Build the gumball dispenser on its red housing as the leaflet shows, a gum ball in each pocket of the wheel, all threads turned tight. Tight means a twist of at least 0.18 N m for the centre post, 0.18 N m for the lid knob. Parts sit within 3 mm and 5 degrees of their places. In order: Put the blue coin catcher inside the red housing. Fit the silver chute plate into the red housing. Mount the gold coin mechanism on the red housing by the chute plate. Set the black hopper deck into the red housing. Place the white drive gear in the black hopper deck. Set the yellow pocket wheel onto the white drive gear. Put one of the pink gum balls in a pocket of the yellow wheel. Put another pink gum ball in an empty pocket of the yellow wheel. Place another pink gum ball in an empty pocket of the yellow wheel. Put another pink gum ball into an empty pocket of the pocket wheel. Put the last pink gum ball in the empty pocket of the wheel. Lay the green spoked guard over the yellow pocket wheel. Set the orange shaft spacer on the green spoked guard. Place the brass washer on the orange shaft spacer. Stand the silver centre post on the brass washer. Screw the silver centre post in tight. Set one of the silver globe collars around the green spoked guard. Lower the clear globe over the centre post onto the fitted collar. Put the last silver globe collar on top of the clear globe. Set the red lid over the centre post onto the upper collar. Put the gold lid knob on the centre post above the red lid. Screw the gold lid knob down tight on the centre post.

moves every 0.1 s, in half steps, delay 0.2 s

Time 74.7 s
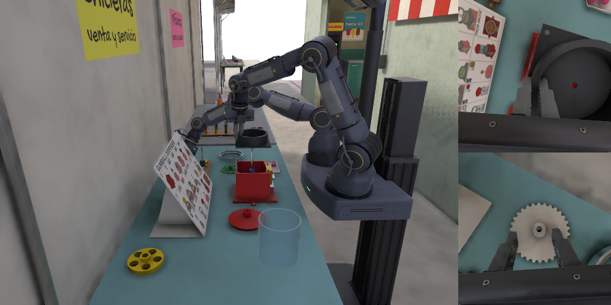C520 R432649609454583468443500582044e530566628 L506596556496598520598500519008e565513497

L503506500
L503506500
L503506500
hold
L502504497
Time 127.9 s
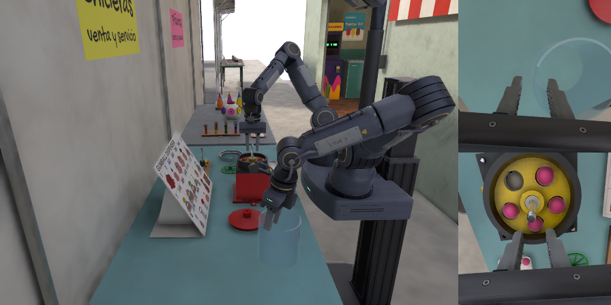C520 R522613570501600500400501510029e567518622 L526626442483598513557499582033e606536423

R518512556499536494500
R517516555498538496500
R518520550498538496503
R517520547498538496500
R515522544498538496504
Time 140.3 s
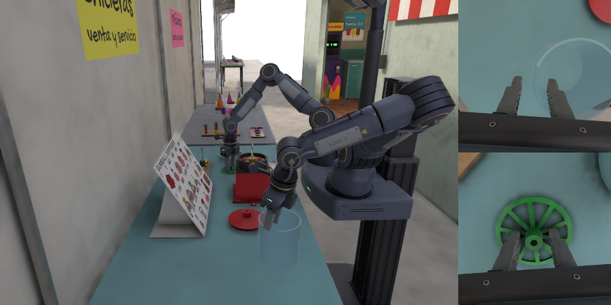C520 R497659626500600500557500582023e548543637 L526626442483598513557499582033e606536423

R501502498
hold
hold
R502502501
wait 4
R502486501
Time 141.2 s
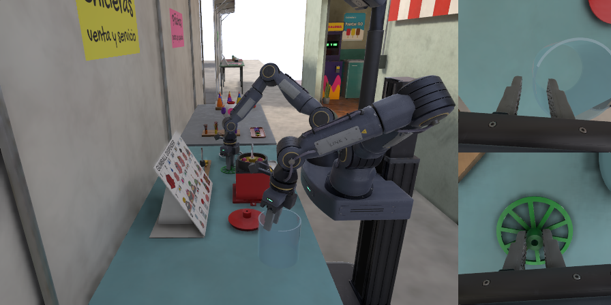C520 R497659626500600500557500582020e548543637 L526626442483598513557499582033e606536423

R501466498
R504442491500498500500
R507426480500496500500
R511414468500494500500
R515406456500492500500
R521410448500492500500
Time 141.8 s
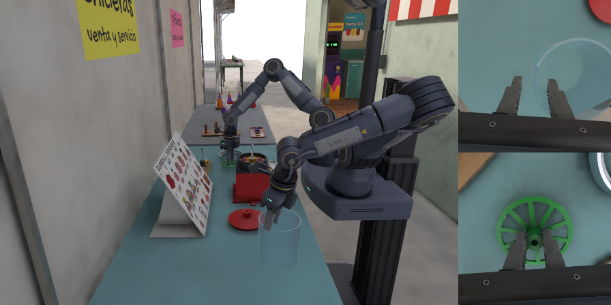C520 R498646623500600500556500583020e556533634 L526626442483598513557499582033e606536423

R521412441500492500500
R522418437498492499500e541462481
R526422432498492499500e539468481
R527426430500492500500
R529426424500492500500
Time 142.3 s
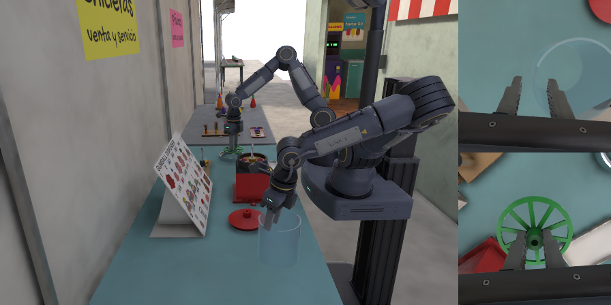C520 R503622609500600500550500587020e567521628 L526626442483598513557499582033e606536423

R528430421500492500500
R528436421498492499500
R528438419498492499500
R529444417498492499500
R531450414500492500500
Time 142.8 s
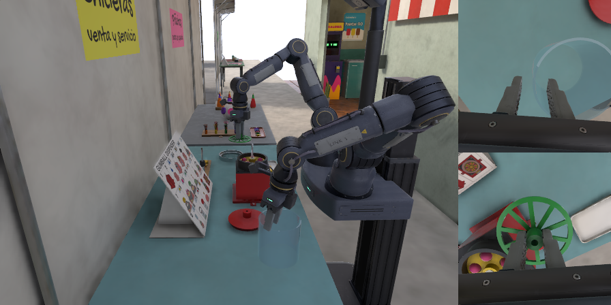C520 R510603588500600500543500590020e575514622 L526626442483598513557499582033e606536423

R533456408500492500500
R531472414500492500500
R528492421
R522516439498496499500
R514536461498496499500
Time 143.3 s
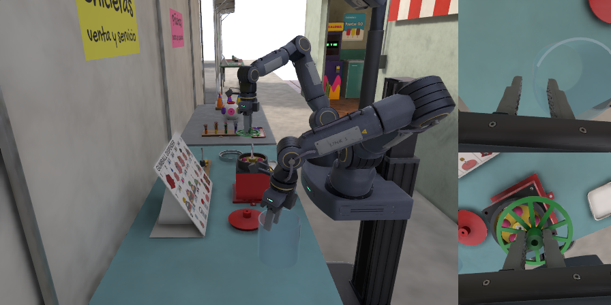C520 R518592565500600500536500593020e573513616 L526626442483598513557499582033e606536423

R506542485
R504534495e483508503
R502520501
hold
hold
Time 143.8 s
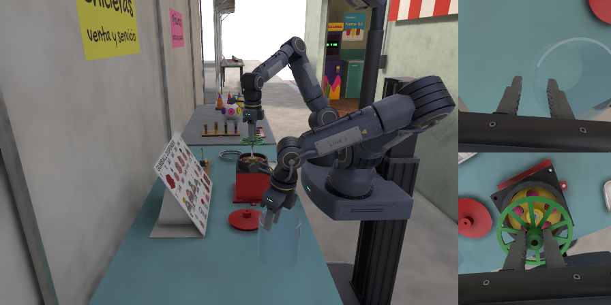C520 R521599558500600500535500594020e568514614 L526626442483598513557499582033e606536423

hold
R502504501
R502508501
R502512501
R500512500
hold
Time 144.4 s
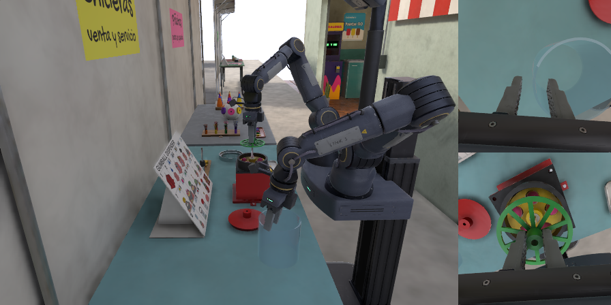C520 R521601558500600500535500594020e568515614 L526626442483598513557499582033e606536423

hold
hold
R502518501
R502538501
R502556501
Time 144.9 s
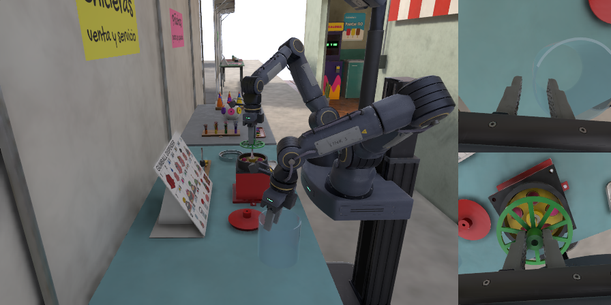C520 R521603558500600500535500594020e567515614 L526626442483598513557499582033e606536423

R502562501
R502552501
R502538501
R502518501
R502508501
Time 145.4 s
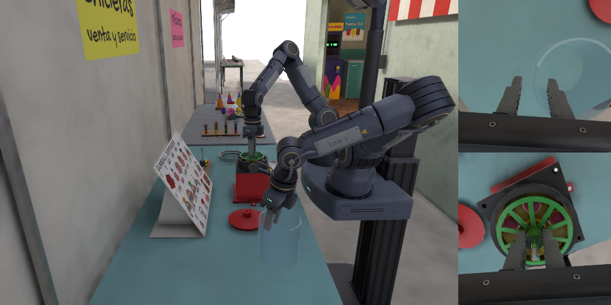C520 R521616558500600500535500594020e561518612 L526626442483598513557499582033e606536423

hold
hold
R502502501500500500512
hold
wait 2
R500492500
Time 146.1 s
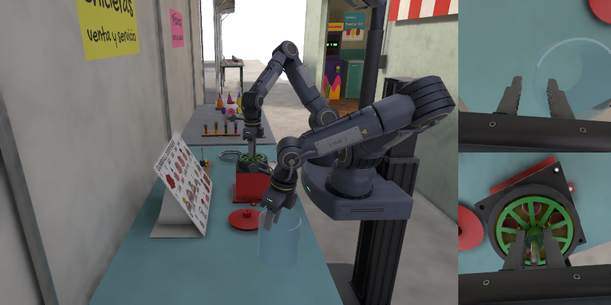C520 R521617558500600500535500594032e560518612 L526626442483598513557499582033e606536423

R500476500
R502458501
R502442501
R500436503
R496444505500502500500
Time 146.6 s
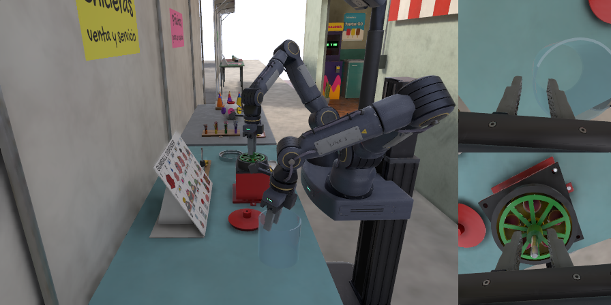C520 R521610558500600500535500594032e565516613 L526626442483598513557499582033e606536423

R484456518500504500500
R465468537500506500500
R447480558500510500500
R434490573500514500500e490512520
R427500582502516501500e480518520
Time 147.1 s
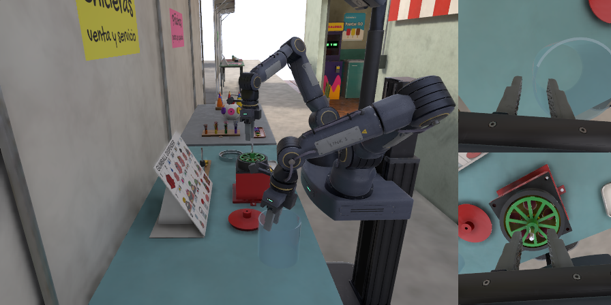C520 R516597563500600499538500593032e569515616 L526626442483598513557499582033e606536423

R425508581502516501500
R426514580500518500503
R425522581500518500500
R429530579502518501500
R431536576502520501500
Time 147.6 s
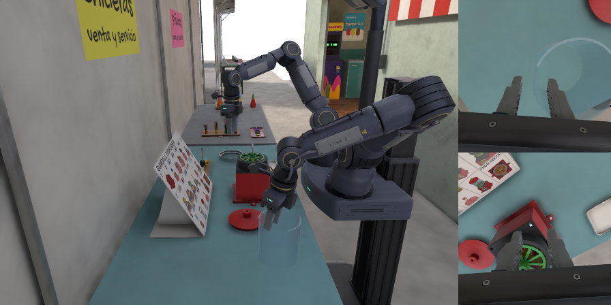C520 R496598584501600499552500586032e561520620 L526626442483598513557499582033e606536424

R430544575502520501500
R434550573500520500500
R437558568500518503500
R442568564500518503500
R446578560502518501500
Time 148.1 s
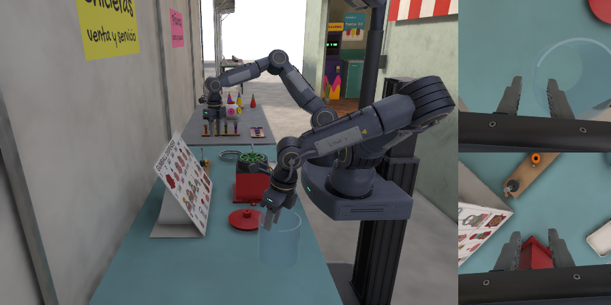C520 R478609604501600500566500575035e549531623 L526626442483598513557499582033e606536424

R452584551500518500500e453564513
R462592541502518501500e458564513
R471600533500516503500
R478600523500514503500
R488590513500512500500
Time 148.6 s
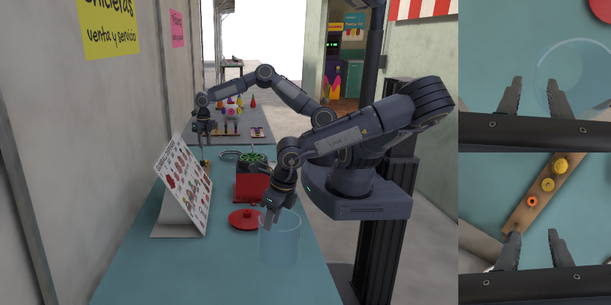C520 R465631618501600500577499563035e537548626 L526626442483598513557499582033e606535423

R495572506500508500500
R499554502
R502530501
R503514500
hold
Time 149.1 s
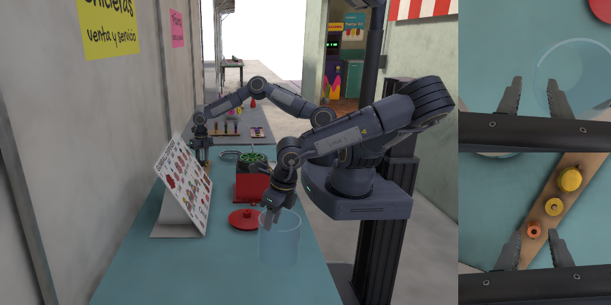C520 R462650620500600500582500557035e532557626 L526626442483598513557499582033e606535423

hold
hold
hold
R501500498
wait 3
R501514498
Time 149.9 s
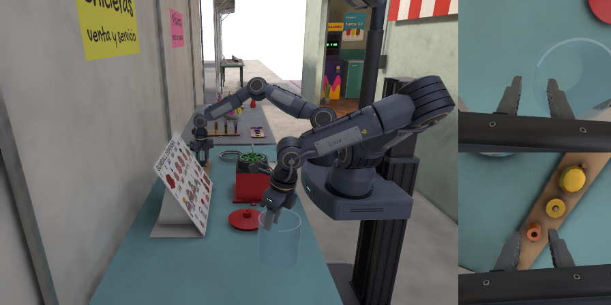C520 R462651620500600500582500558035e532557626 L526626442483598513557499582033e606535423

R502528497
R502534497
R503528500
R502516501
R502506501
hold
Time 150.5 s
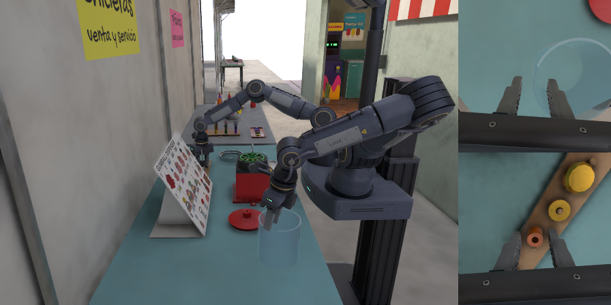C520 R462657620500600500582500558035e530561625 L526626442483598513557499582033e606535423

R502502501500500500465
hold
hold
hold
hold
hold
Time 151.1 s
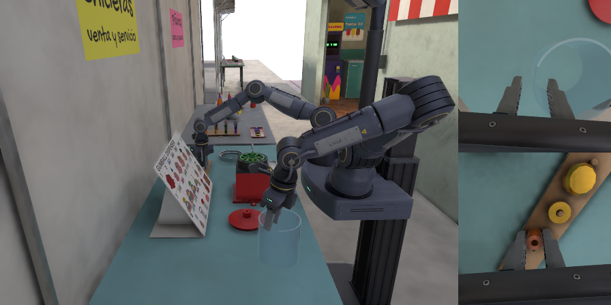C520 R462657620500600500582500558019e530561625 L526626442483598513557499582033e606535423

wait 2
R501484498
R501466498
R504444498
R509432494
R517416483500498500500e527446500
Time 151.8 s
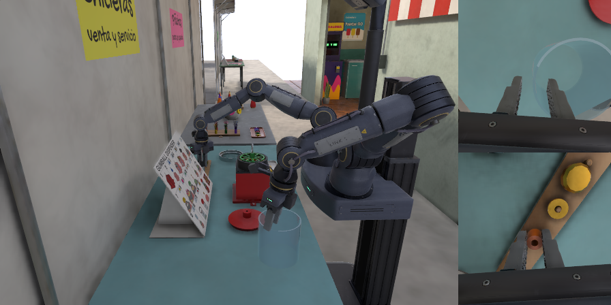C520 R462650619500600500582500558018e532557625 L526626442483598513557499582033e606535423

R529404471500496500500e537436500
R540402460500494500500
R548408451500494500500
R554418443500494500500
R562424436498494499500
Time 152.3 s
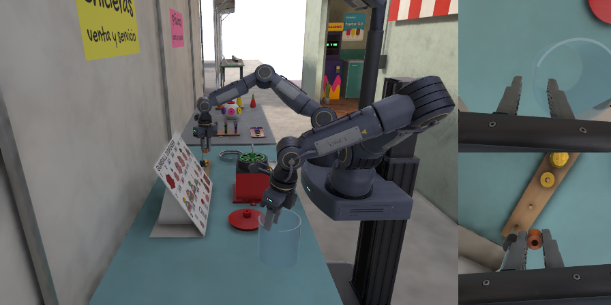C520 R470627611499600500580500561018e542539624 L526626442483598513557499582033e606536424

R567432433500494497500
R567440433
R571444428500494500500
R573448425498494499500
R574454423498494499500
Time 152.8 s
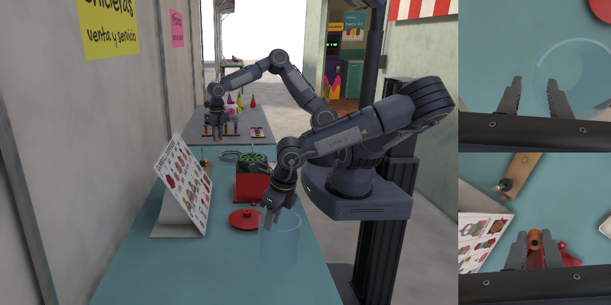C520 R487608593500600500576500565018e556524620 L526626442483598513557499582033e606536424

R576458422498494499500
R580464420500494500500
R580470420500494500500e534478491
R577478420
R572488426500496497500
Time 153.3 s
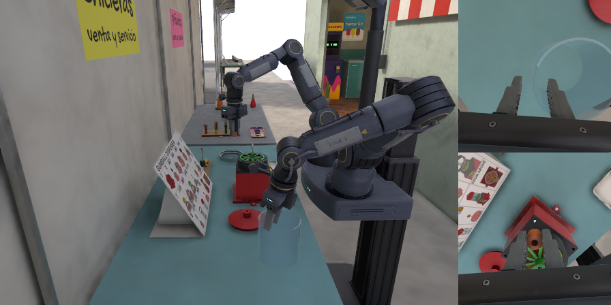C520 R507597572499600500573500569018e568515616 L526626442483598513557499582033e606536424

R562502436
R546516455498498499500
R525526476
R509528492
hold
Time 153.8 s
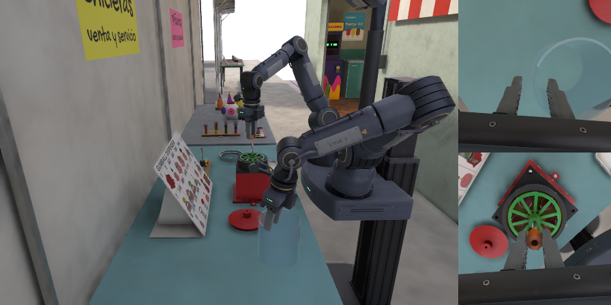C520 R521598558500600500571500570018e570513612 L526626442483598513557499582033e606536424

R502508501
hold
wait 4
R500502503
hold
hold
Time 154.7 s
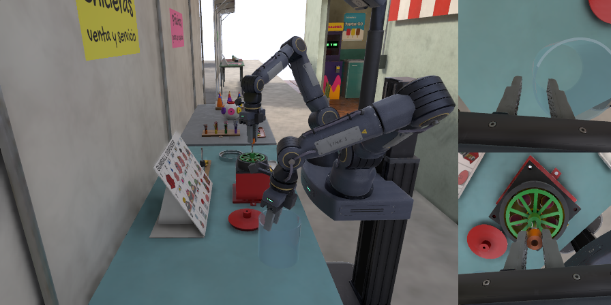C520 R521601558501600500571500570018e569513612 L526626442483598513557499582033e606536424

hold
R500506500
R500510500
R502512501
R502510501
hold
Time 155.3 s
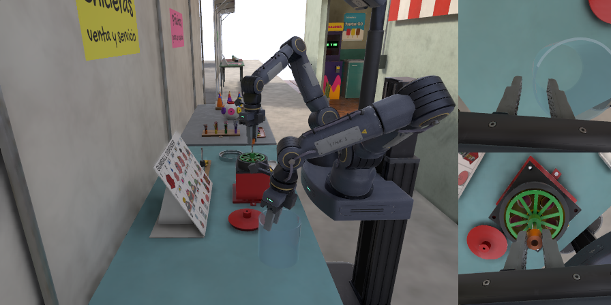C520 R521602558501600500571500570018e568514612 L526626442483598513557499582033e606536424

hold
hold
R502512501
R502524501
R502534501
R502538501
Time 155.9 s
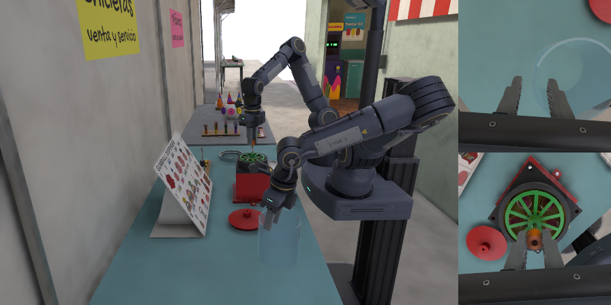C520 R521604558501600500571500570018e567514612 L526626442483598513557499582033e606536424

R502532501
R502522501
R500512500
hold
hold
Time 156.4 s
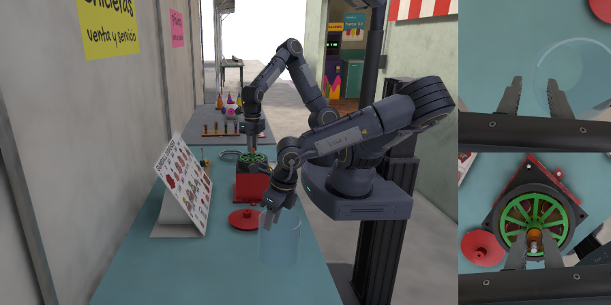C520 R521612558501600500571500570018e564515611 L526626442483598513557499582033e606536424

hold
R502502501500498500511
hold
hold
hold
hold
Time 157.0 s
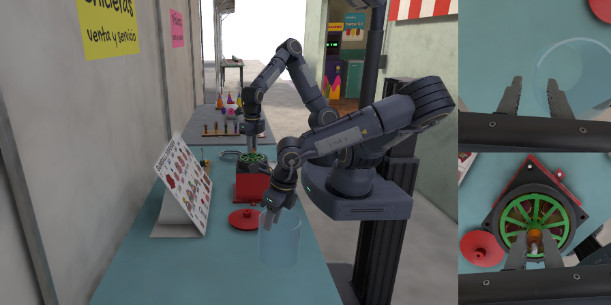C520 R521612558501600500570500571018e564515611 L526626442483598513557499582033e606536423

hold
R502492501
R502474501
R500456500
R503446500
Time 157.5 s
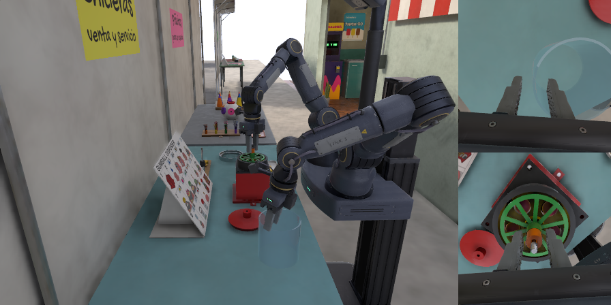C520 R521609558501600500571500571029e565515611 L526626442483598513557499582033e606536424

R497450508500502500500
R486466522500504500500
R468486543500506500500
R451502563500508500500
R441518576500512500503
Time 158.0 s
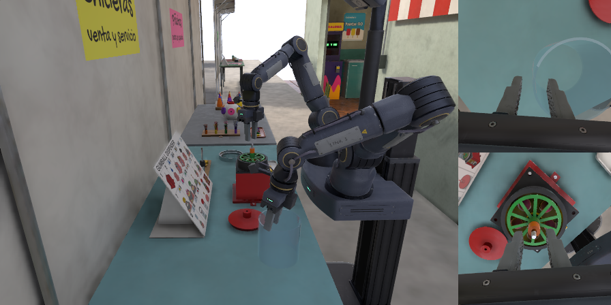C520 R517598563500600500572500569029e570513613 L526626442483598513557499582033e606536423

R434528586502514501500
R435534588502514501506e473522523
R435538588500516500500e468526523
R435542588500518500504e463528523
R437544582500518503500
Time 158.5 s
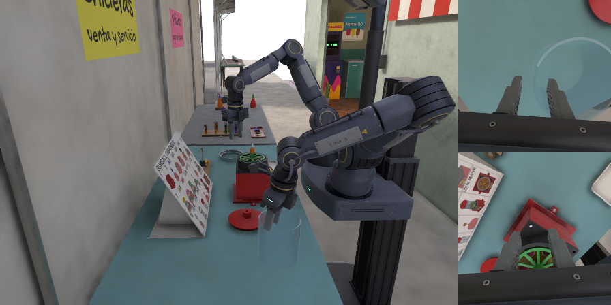C520 R500605585501600500580499559035e564518619 L526626442483598513557499582033e606536424

R435548584500518503500
R435552584502518501500
R439554579500516500500
R440560580500516500500
R443560577502518501503
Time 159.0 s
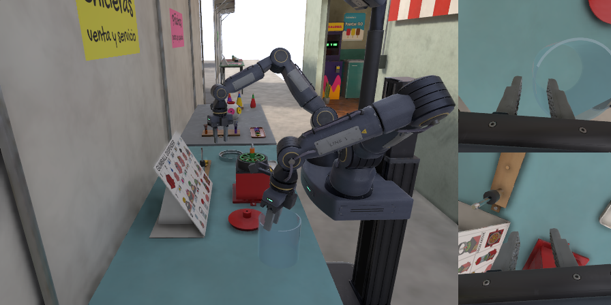C520 R483618606501600500589500546039e552528623 L526626442483598513557499582033e606536423

R444566576502518501500
R445574571500516503500
R450580565500514503500
R458582553502512501500
R471582539500510500500e468570513
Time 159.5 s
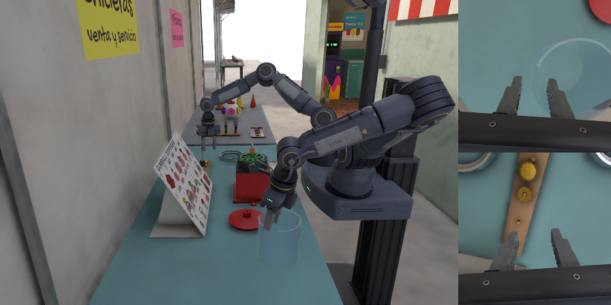C520 R468636626500600500595500532042e539545627 L526626442483598513557499582033e606536423

R483572523499508502500
R492556511
R498532503502502501500
R500516500
R501504498
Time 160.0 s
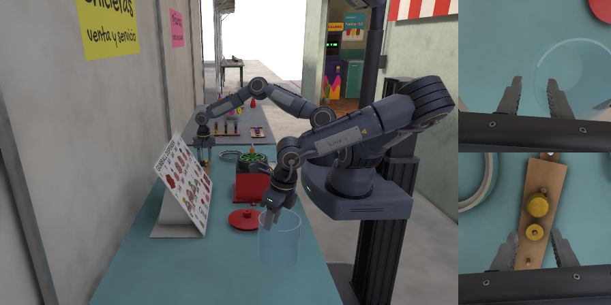C520 R464652632500600500597500526042e533558629 L526626442483598513557499582033e606535423

hold
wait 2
R504510498
R504520495
R502524497
R501520498
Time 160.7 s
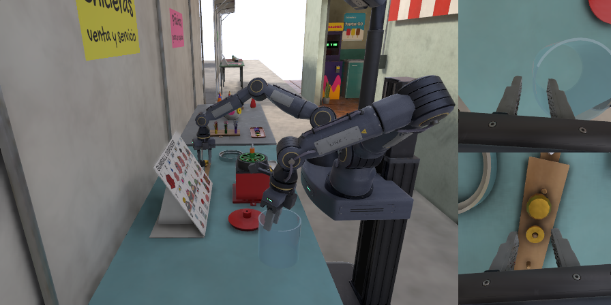C520 R464654631500600500597500526042e533559629 L526626442483598513557499582033e606535423

R502514501
hold
hold
R503500500500500500460
R503500500500500500460
